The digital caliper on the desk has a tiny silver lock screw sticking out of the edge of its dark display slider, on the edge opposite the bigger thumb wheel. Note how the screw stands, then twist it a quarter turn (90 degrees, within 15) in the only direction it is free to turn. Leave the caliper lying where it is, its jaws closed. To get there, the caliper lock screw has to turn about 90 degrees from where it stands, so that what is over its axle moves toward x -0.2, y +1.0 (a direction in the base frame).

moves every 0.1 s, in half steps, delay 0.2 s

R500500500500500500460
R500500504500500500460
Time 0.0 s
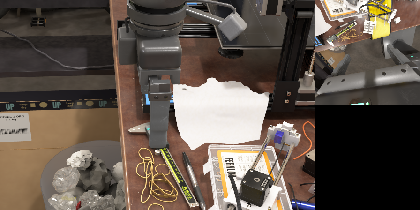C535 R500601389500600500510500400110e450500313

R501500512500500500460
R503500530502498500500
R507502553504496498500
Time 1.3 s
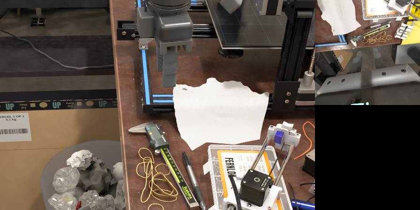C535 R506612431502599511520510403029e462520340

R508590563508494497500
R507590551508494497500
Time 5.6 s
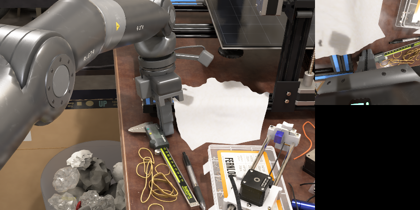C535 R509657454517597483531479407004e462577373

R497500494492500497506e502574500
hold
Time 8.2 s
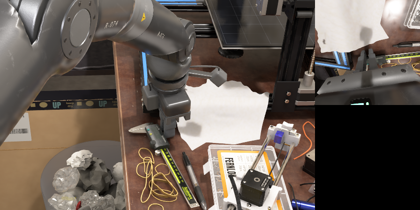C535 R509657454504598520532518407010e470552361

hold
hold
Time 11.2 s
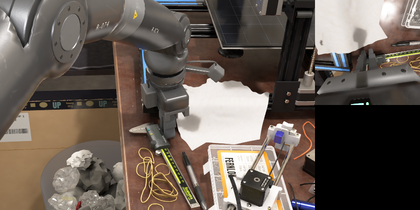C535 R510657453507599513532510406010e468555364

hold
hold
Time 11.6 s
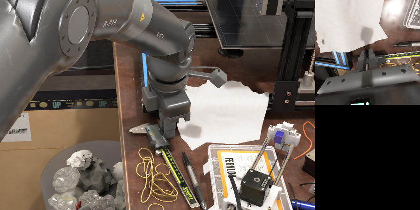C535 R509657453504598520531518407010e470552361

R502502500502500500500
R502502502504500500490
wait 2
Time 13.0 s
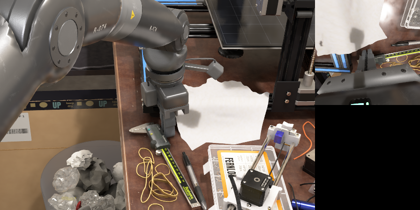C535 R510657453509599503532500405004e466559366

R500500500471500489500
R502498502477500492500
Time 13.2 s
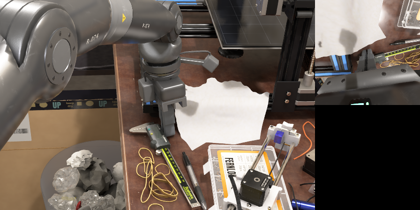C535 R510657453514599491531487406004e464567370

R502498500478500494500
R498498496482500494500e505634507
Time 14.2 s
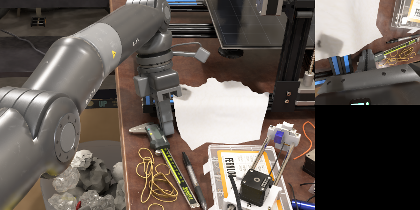C535 R509657453520594473530467410005e463598375

hold
R502496502502500500500e498472502
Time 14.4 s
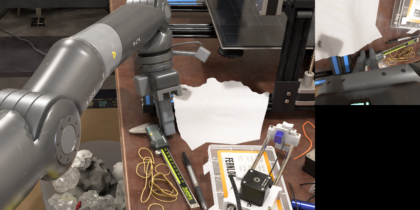C535 R510656453520594472530467410014e463599375

R502488502506500503540e496436502
R504474502510500503540e494400497
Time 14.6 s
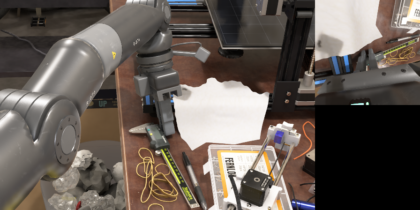C535 R510656453520594472530467410010e463599375

R504460502516500505540
R506446503520500506540
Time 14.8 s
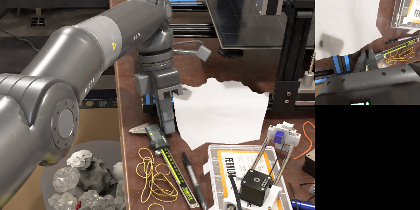C535 R510655453519595474530469410010e462593375

R506436503523500508540
R506432503525500508533
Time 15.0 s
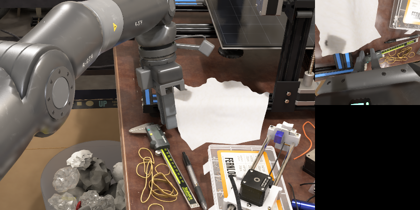C535 R510652454518596478531473409018e462582374

R506432503525500508500
R506444503521500508500
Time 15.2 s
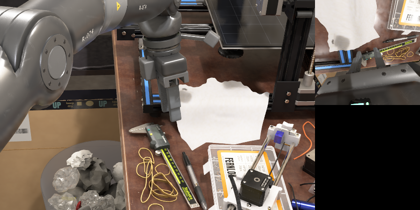C535 R511646454516598485531481407036e462570372

R506456503518500506500
R502472502510500505500
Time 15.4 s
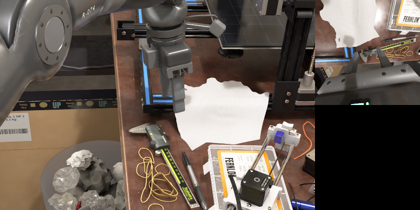C535 R512638454513599496531492405059e463560368

R502482500506500503500
hold
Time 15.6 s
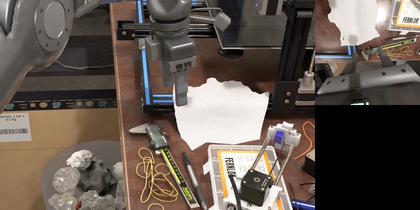C535 R512634454511599502532498405060e464554365

hold
hold
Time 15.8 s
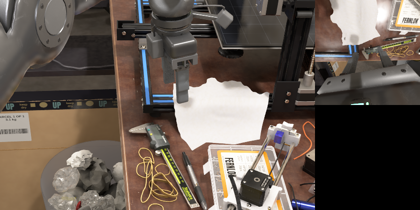C535 R512633454510599503532500405060e464553364

hold
hold
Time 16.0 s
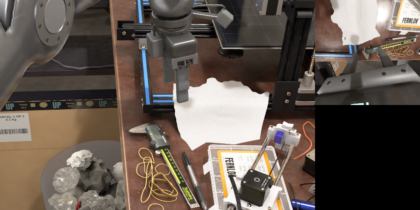C535 R512633454510599503532500405060e464552364

hold
hold
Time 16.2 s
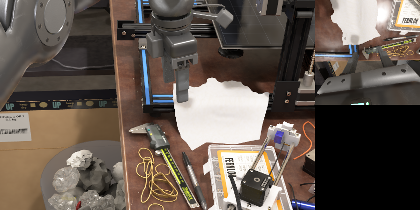C535 R512633454510599503532500405060e464552364

hold
hold
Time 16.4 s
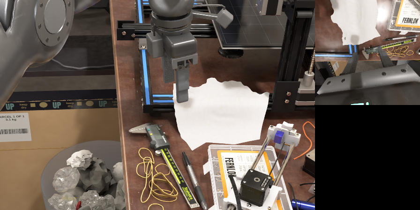C535 R512633454510599503532500405060e464552364

hold
hold
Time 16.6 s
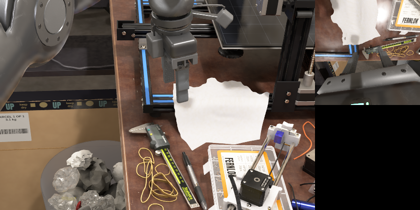C535 R512633454510599503532500405060e464552364

done
